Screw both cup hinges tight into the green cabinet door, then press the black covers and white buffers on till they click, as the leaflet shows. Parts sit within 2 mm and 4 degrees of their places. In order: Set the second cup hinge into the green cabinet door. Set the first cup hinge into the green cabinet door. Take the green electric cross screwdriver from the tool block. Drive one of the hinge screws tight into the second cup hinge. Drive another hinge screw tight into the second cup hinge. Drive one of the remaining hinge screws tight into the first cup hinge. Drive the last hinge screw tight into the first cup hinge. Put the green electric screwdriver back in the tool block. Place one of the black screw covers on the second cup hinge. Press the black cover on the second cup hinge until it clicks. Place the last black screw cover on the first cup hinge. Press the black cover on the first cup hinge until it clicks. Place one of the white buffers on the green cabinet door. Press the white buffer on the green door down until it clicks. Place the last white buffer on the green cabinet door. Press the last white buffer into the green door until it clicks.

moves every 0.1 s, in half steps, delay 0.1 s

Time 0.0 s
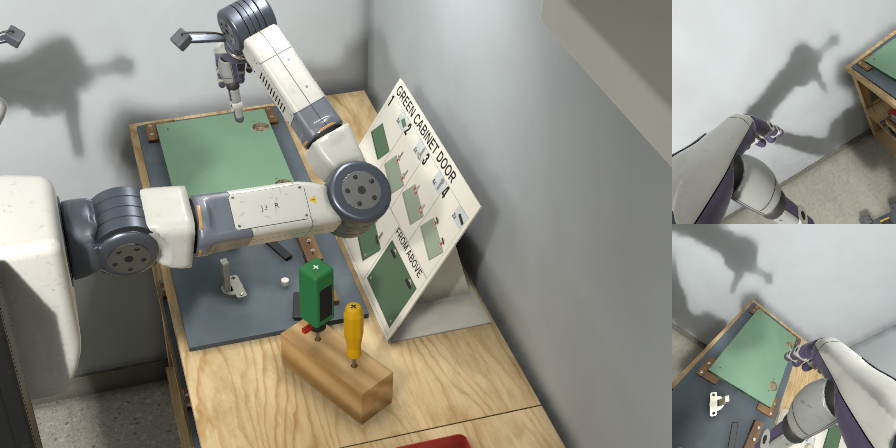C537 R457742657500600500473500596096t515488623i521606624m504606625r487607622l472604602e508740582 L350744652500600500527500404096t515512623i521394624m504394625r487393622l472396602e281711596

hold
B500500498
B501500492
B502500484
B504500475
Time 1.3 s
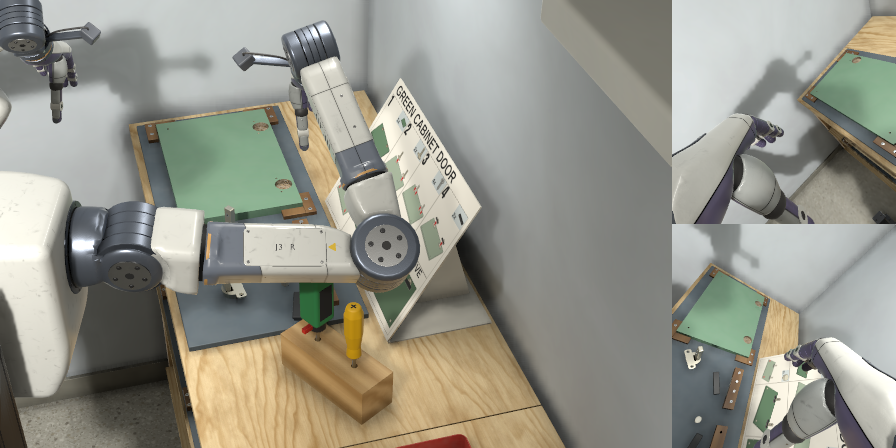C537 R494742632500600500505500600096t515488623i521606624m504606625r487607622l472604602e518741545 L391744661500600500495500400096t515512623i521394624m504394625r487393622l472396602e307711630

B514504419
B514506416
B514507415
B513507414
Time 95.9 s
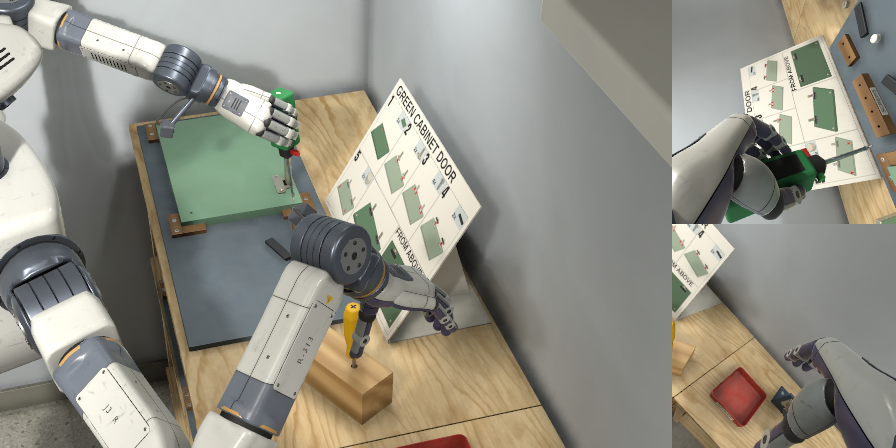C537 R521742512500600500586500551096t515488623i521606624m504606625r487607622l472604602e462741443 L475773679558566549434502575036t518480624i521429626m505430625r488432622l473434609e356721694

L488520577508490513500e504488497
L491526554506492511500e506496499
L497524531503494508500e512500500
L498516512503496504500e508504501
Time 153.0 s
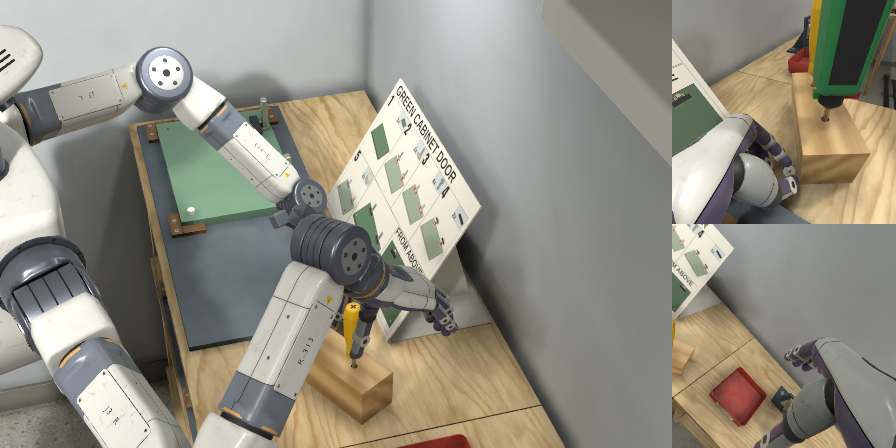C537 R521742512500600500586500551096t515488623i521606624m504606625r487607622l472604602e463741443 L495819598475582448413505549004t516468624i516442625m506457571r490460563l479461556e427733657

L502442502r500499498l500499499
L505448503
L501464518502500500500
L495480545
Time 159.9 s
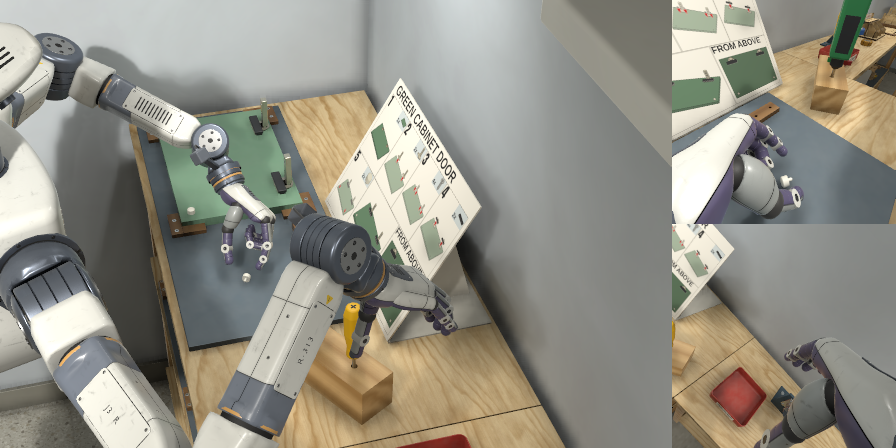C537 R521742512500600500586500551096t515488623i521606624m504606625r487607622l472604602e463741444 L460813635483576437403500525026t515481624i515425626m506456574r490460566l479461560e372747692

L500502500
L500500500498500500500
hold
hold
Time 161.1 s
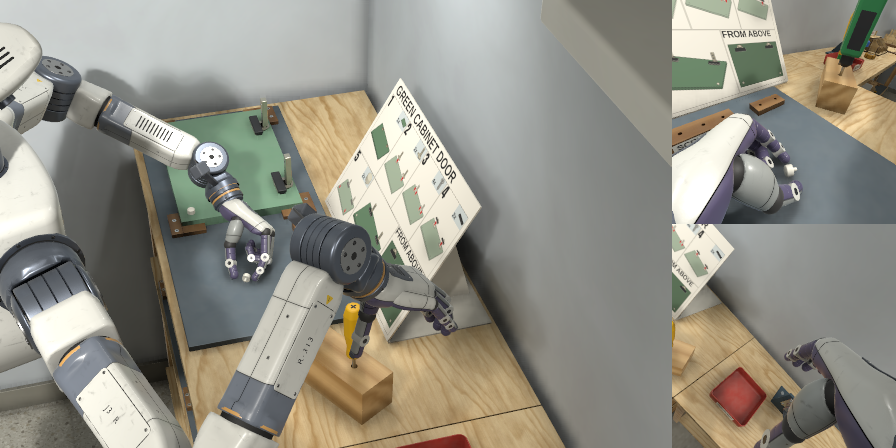C537 R521741512500600500586500551096t515488623i521606624m504606625r487607622l472604602e463741444 L461821636489571430402504520014t517475625i515436626m506456574r490460566l479461560e370757690

Lt498494500i500506500
Lt499493500i501506500
L502504498t498492499i501506500
Lt498491499i501506500
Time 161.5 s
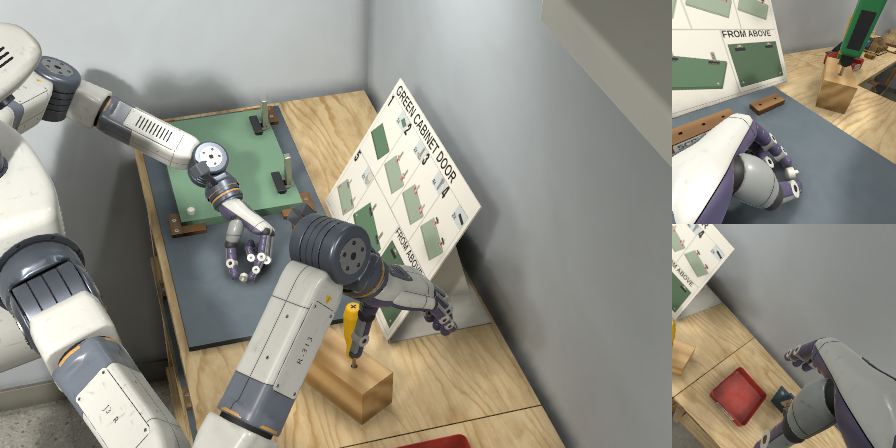C537 R521741512500600500586500551096t515488623i521606624m504606625r487607622l472604602e463741444 L461821636488571430402504520009t517473625i516443626m506456574r490460566l479461560e370757690

Lt498495499i500504500
L499496504502498500500t498491497i501506497m500500499r500500499l500500499e495490505
L494482511506494499500t499488496i502510495m500500497r500500497l501500497e488470512
L485466533516488497500
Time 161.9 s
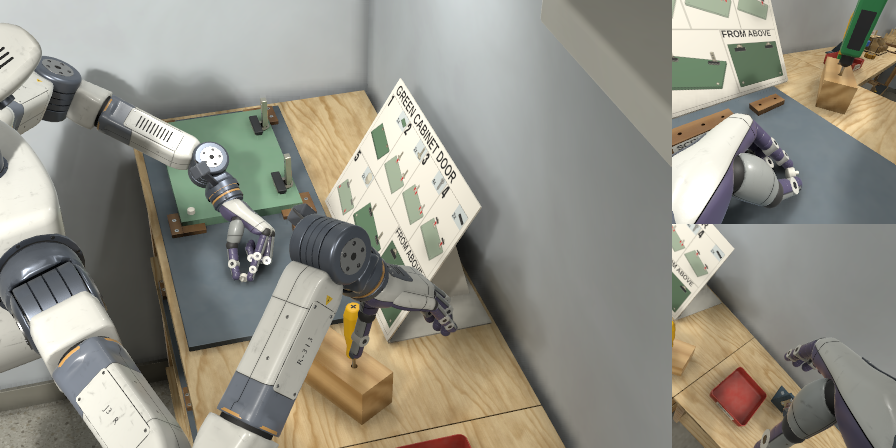C537 R521742512500600500586500551096t515488623i521606624m504606625r487607622l472604602e463741443 L461821636489571431402504520004t516470625i516445626m506456574r490460566l479461559e369755691

L471458561526482496500t501492498i501507497m500500497r500500497
L456460592536476496500t501493499i500506499m500500497r500500497l500500497
L447466610544472497500i501507498m500500497
L446470616547470501500t502491498i502508497m500500497r500500497e422412507
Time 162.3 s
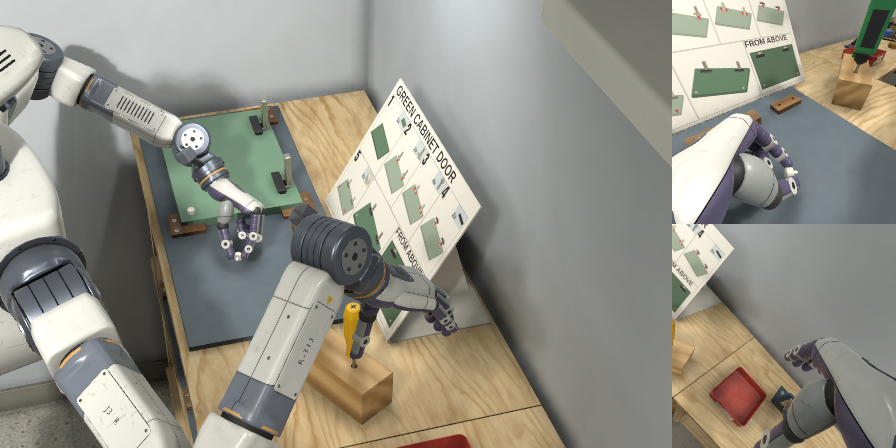C537 R521742512500600500586500551096t515488623i521606624m504606625r487607622l472604602e463741443 L456815647497581441401504510004t515469625i516444626m507456570r490460562l479461556e361745694

Re500502500 L446474618547470502500i502509496m500500497r500499498l500499498e429420499
L449476620547470504500t502489497i501509497m500500497r500499498e430448493
L448480618548470506500m500500497r500499498l501499498e427482490
L447482622548468510500m500500497r500499498l500499498
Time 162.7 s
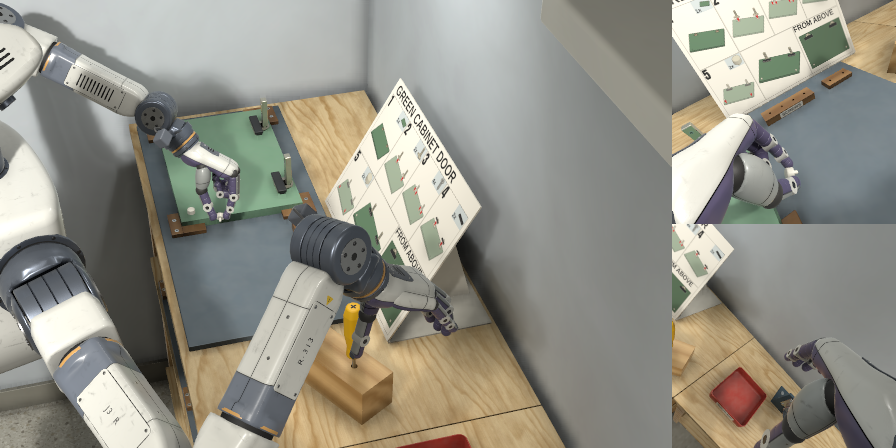C537 R521742512500600500586500551096t515488623i521606624m504606625r487607622l472604602e463741444 L446810670506595469400503491004t516469625i517445625m507456566r490460559l479460553e346731694

L447486624547468513500
L449488624547468515500
L451490623545468517500t502490497m500499499r499499499l500499499
L451492623546468521500
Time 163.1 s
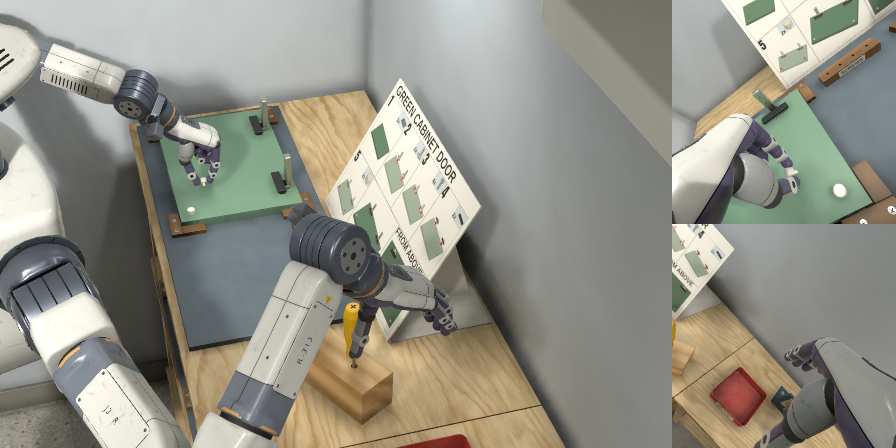C537 R521741512500600500586500551096t515488623i521606624m504606625r487607622l472604602e463741443 L436808695503600500404503471004t516469625i516445626m507456564r491459557l478459552e334731692

L452496625544468523500e502494500
L450498626545470525500r500499499e519494505
L452500627543470527500e526498508
L452506625541470530500e536506510
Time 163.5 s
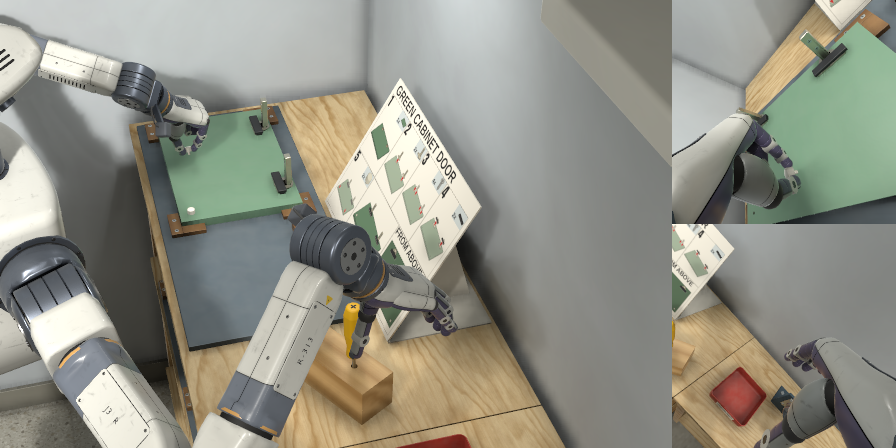C537 R521742512500600500586500551096t515488623i521606624m504606625r487607622l472604602e463741443 L426806719487595527412501453004t517469625i516444626m507455563r490458556l478458551e333731691

L455512623539470530500
L457518612535472529500
L465524597529476526500
L473530573522480523500
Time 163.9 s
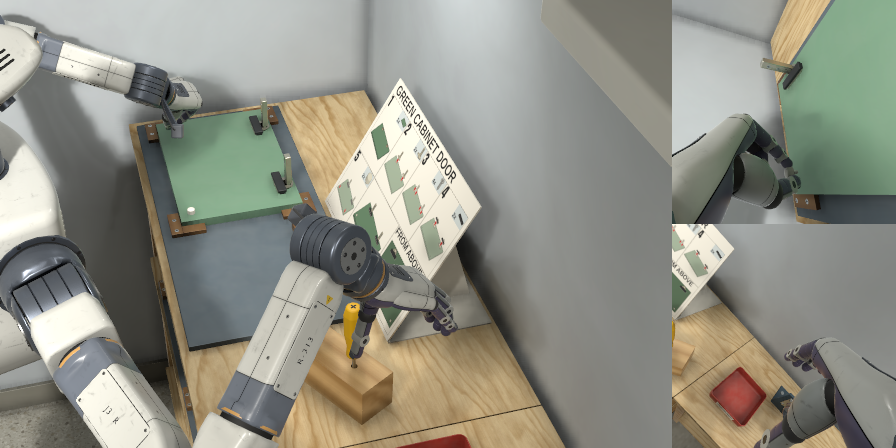C537 R521742512500600500586500551096t515488623i521606624m504606625r487607622l472604602e463741443 L417807743464582545422500437004t517469625i516444626m507455563r490457556l478458551e341732693

L483532547517486517500
L492526524512492510500
Lt501492498i501508497
Lt501494499i501505498m500501501r500500501l500500501
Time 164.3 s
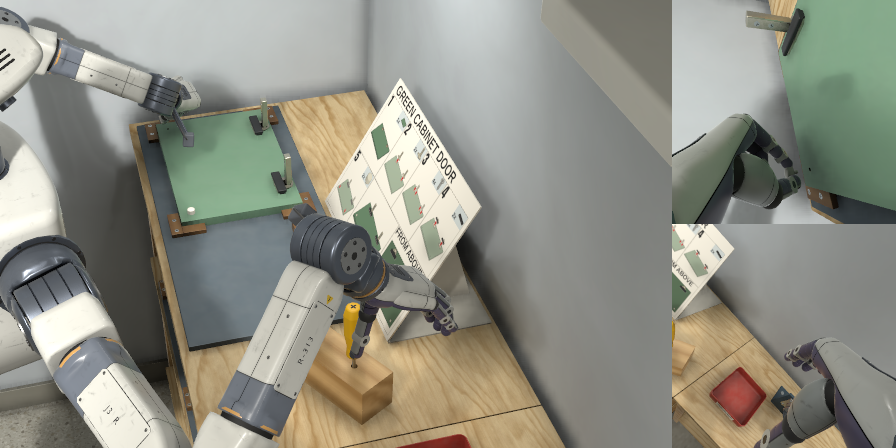C537 R521742512500600500586500551096t515488623i521606624m504606625r487607622l472604602e463741443 L412812754451571549429500429004t517469625i516444626m507455563r490457556l478458551e349734694

Lm500501503r500501502l501501502
Lr500501503l501501503
L500502500m500501503r500501503
L500508500
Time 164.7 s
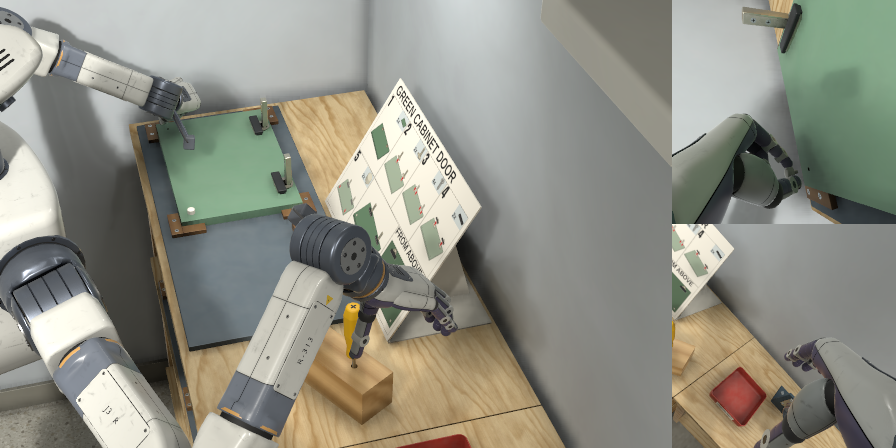C537 R521742512500600500586500551096t515488623i521606624m504606625r487607622l472604602e463741443 L412813754450571550429500429004t517469625i516444626m507456565r490458558l479459552e350734694

L500514500
L500518500
L500518500
L500518500
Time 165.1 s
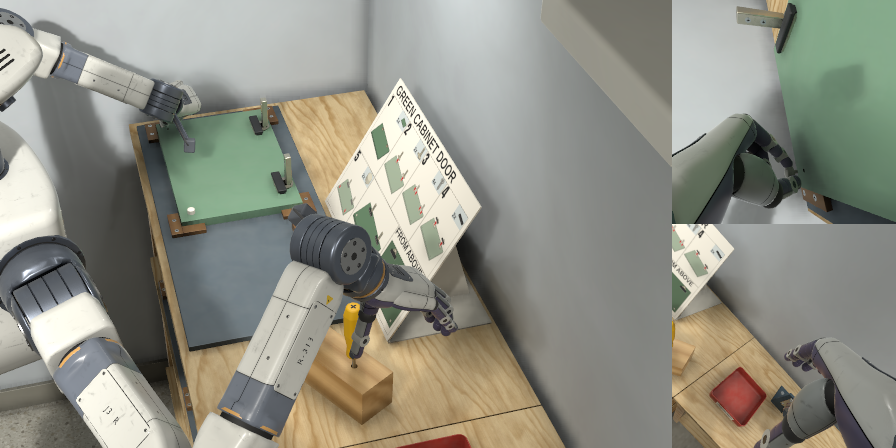C537 R521742512500600500586500551096t515488623i521606624m504606625r487607622l472604602e463741443 L412815754450571550429500429004t517469625i516444626m507456567r490459560l479459554e351735694

L500514500
L500508500
hold
Li501507498m500500501l500500501
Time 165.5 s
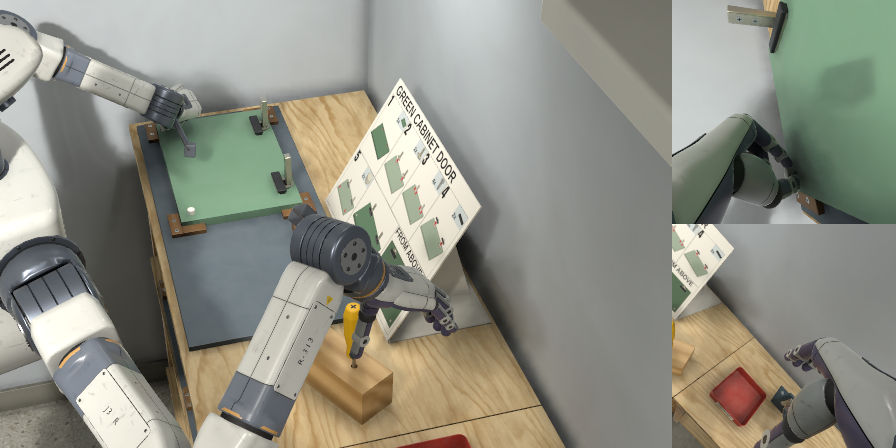C537 R521742512500600500586500551096t515488623i521606624m504606625r487607622l472604602e463741443 L412817754450571550429500429004t516469625i516444626m507456567r490459560l479459554e352736694

Lt503493498i501508498
Lt503492498m500499499r500499499l500500499
Lt502496499i501504499m500500499r500500499l500500499
Lt500500501i500499500r500501500
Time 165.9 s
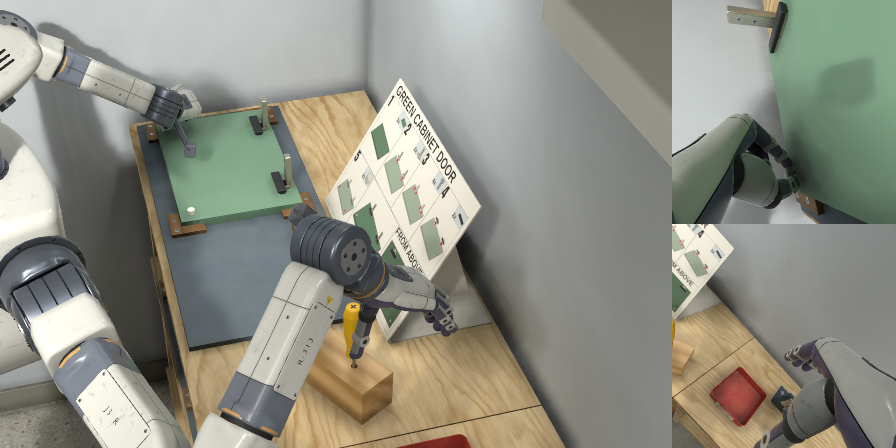C537 R521742512500600500586500551096t515488623i521606624m504606625r487607622l472604602e463741443 L412817754450571550429500429004t516469625i516444626m507456568r490459560l478459554e352736694

Lt500502500i500497500r500500501
Lt500504500i499495500
Lt501508499i499488499m500500502r500500502l500500502
Li499487499l501501504
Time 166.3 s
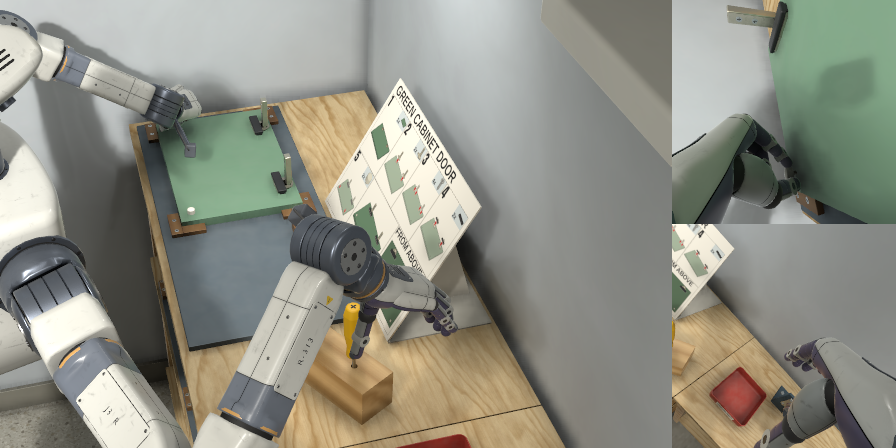C537 R521742512500600500586500551096t515488623i521606624m504606625r487607622l472604602e463741443 L412817754450571550429500429007t515471625i516443626m507456567r490459560l478459553e352736694

Lt501506499i499488499m500500502r500500502
Li500495500m500500502r500500502l501501503
Li500501501m500500502r500500502l500500502
L500500500i500503501m499500505r500500502l500500502
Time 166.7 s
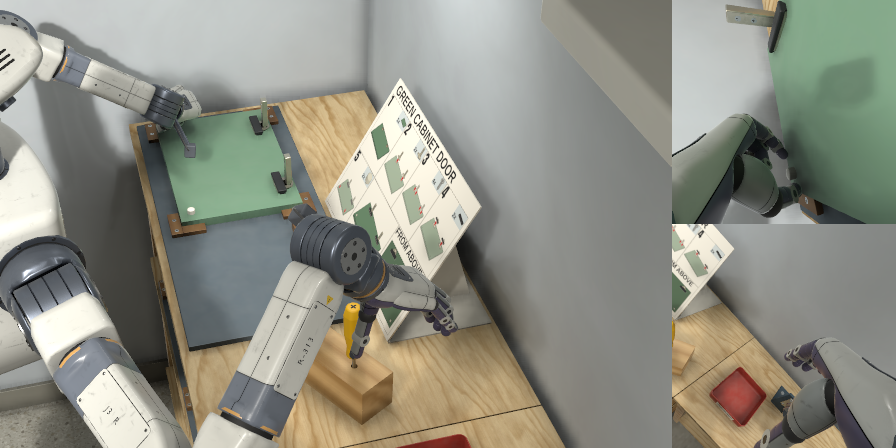C537 R521742512500600500586500551096t515488623i521606624m504606625r487607622l472604602e463741443 L412817754450571550429500429020t514478624i515429625m507456570r490459563l479461558e352736694

L500492500t501497500r500501503
L500478500t500494500i500503499r500501502
L500472502495498497500t500490499i501507498m500500498r500500498l500500498
L501478504490498491500t500491499i501507498m500500497r500500497
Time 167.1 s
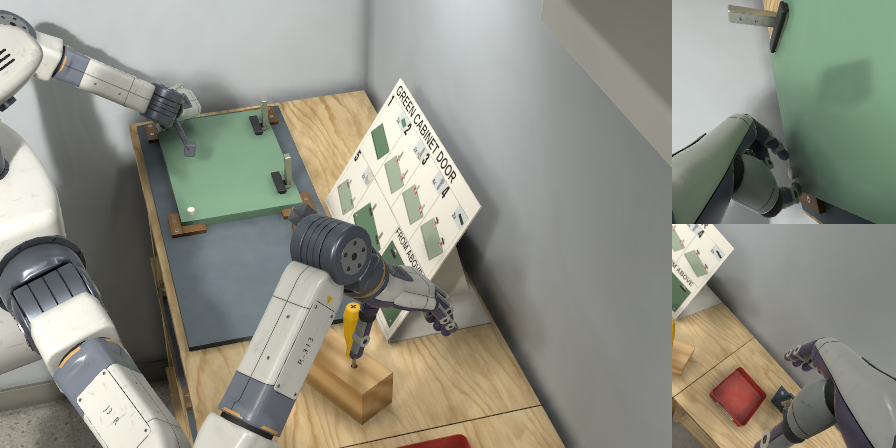C537 R521742512500600500586500551096t515488623i521606624m504606625r487607622l472604602e463741443 L412816754450571550429500429016t515476624i515432625m506457574r490460566l479461559e351736694

L499490506483500483500t500501500i500500501m500500501r500500501l500500501
L499496508478500475500t500499500i500502500m500500501r500500501l500500501
L500498510473500472500t500505501i499496501m500500502r500500502l500500502
L500496512471500470500t500503501m500500501r500500501
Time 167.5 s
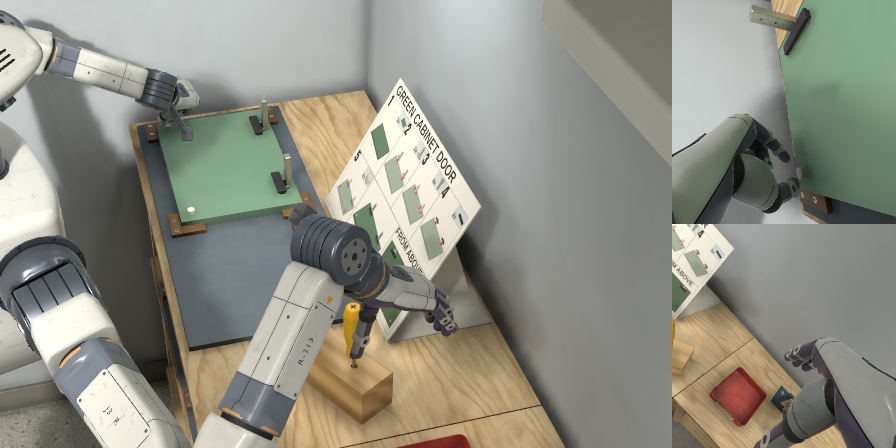C537 R521742512500600500586500551096t515488623i521606624m504606625r487607622l472604602e463741443 L412814755457580542430500429010t515471623i516435625m506457573r490460565l479461559e346735694

L500496510471500470500
L500496510471500470500
L500498510471500470500
L500498512471500470500
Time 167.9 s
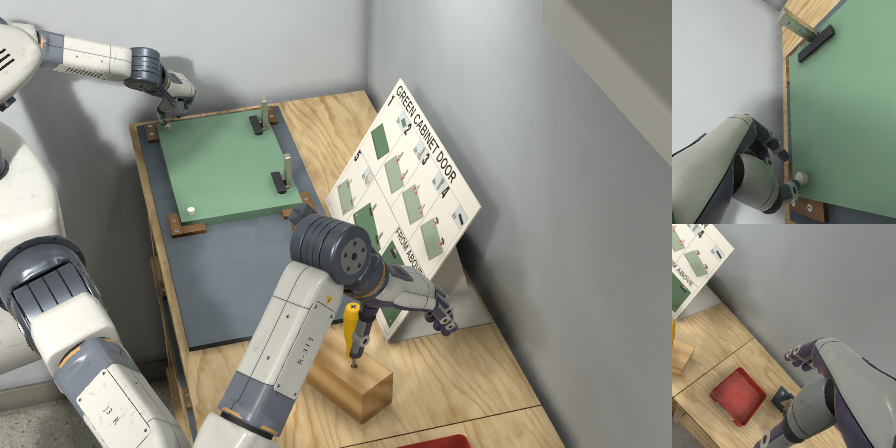C537 R521742512500600500586500551096t515488623i521606624m504606625r487607622l472604602e463741443 L413813756474593525430499429014t515474624i515433625m506457574r490460566l478461560e340734693

L498498511473500470500
L500498510475500474500
L499498508480500477500
L499500506483500484500
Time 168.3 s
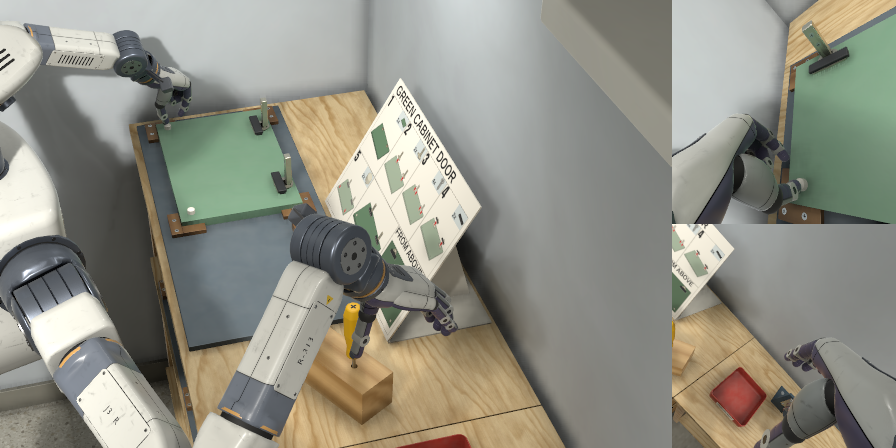C537 R521742512500600500586500551096t515488623i521606624m504606625r487607622l472604602e463741443 L414813757492599508430500429014t515474624i515433625m506457574r490460566l478461560e337735692

L498504502490500489500
L500512500
L500518500
L500518500
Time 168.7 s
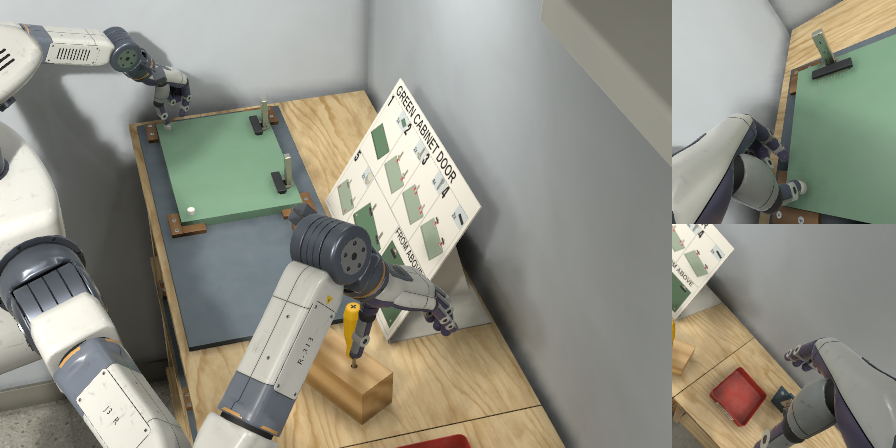C537 R521742512500600500586500551096t515488623i521606624m504606625r487607622l472604602e463741443 L414814758500600500430500429014t515474624i515433625m506457574r490460566l478461560e337736692

L500524500
L500530502e511500502
L498534502t501499500
L496538503
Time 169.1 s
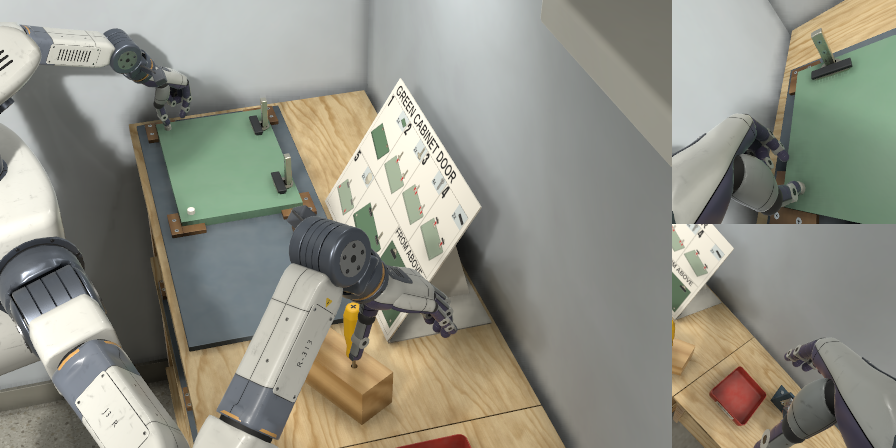C537 R521742511500600500586500551096t515488623i521606624m504606625r487607622l472604602e463741444 L414814758501600500430501429015t514475624i515433625m506457574r490460566l478461560e339735693

L496540503t502498500
hold
Lt503497501
hold
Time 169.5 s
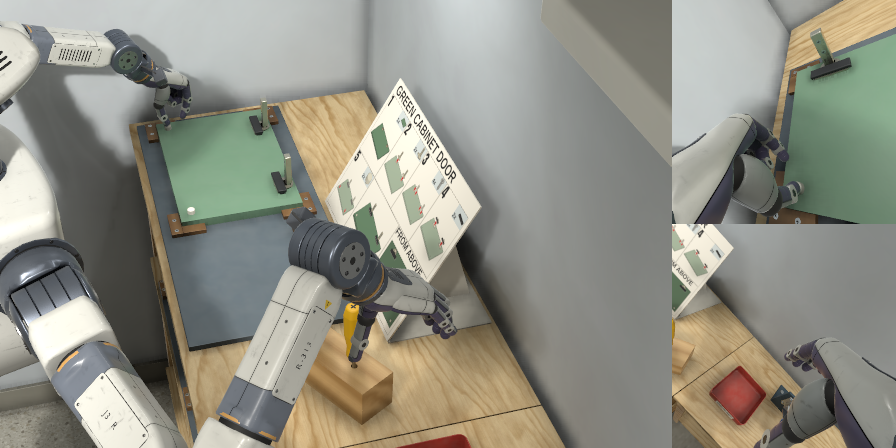C537 R521742511500600500586500551096t515488623i521606624m504606625r487607622l472604602e463741444 L414814758500600500430500429015t514475624i515433625m506457574r490460566l478461560e339736693

hold
L496518503t504512501i500486500
L496498503t504524500i500478500
L498472500t504529500
L499438494t501519499
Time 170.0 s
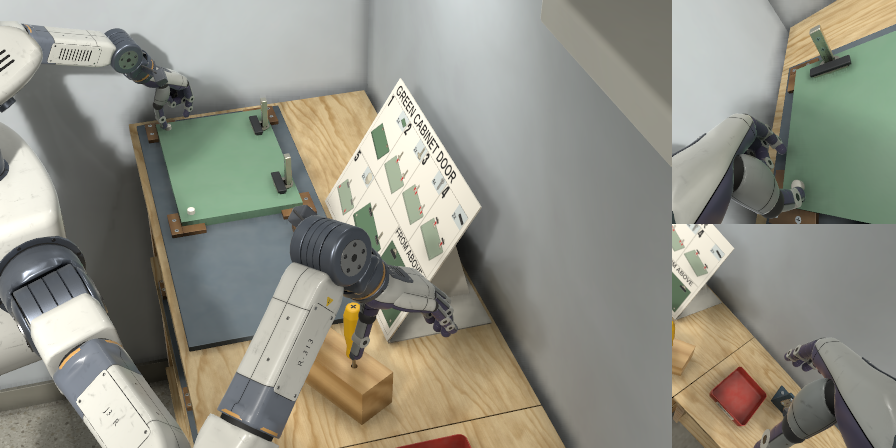C537 R521742512500600500586500551096t515488623i521606624m504606625r487607622l472604602e463741443 L414815758499600499430499429037t517489625i515417626m506457574r490460566l478461560e338735693

L495408481t498504499
L493394471t498496500
L492392465
L492398463t499497500
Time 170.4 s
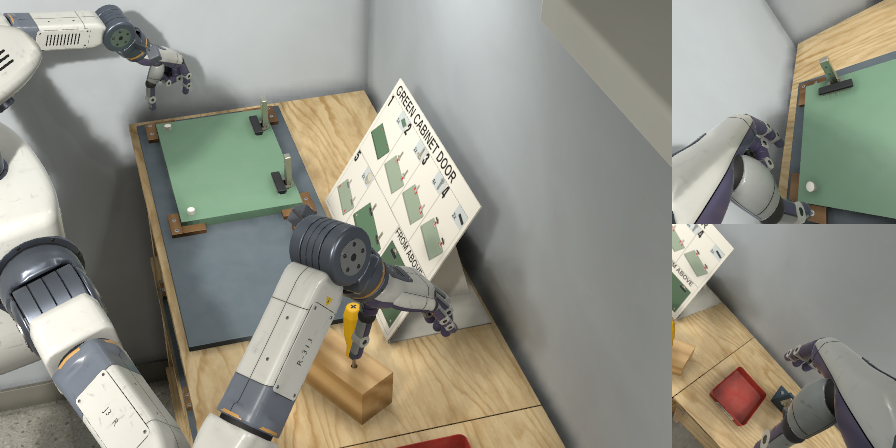C537 R521741511500600500586500551096t515488623i521606624m504606625r487607622l472604602e463741443 L413797754500600501430501429049t516498624i515411625m506457574r490460566l478461560e331733691

L492414465
L493432467
L495464472
L499490482
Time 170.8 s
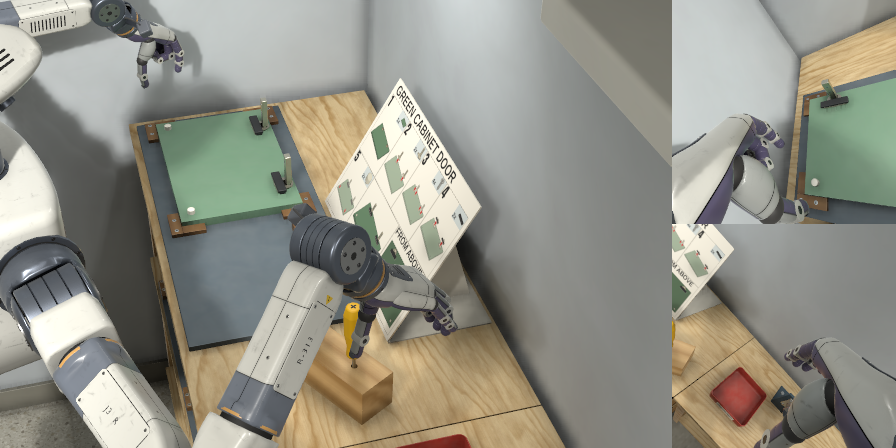C537 R521741512500600500586500551096t515488623i521606624m504606625r487607622l472604602e463741443 L411782747500600501430501429047t515496624i515411625m506457574r490460566l478461560e324731688

L499504492
L500504498
hold
hold
